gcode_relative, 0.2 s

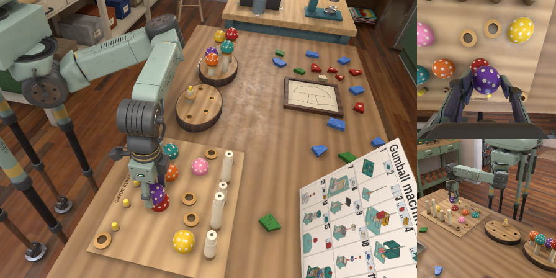R 586 -207 92, 1 0 -100, -3 -100 0, 54. Base. Camera 759 -581 689, -7 70 -71, 99 15 5

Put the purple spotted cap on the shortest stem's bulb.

G91 G1 X0.7 Y48.4 Z6.5 A0.0 B0.0 C0.8 S48.1
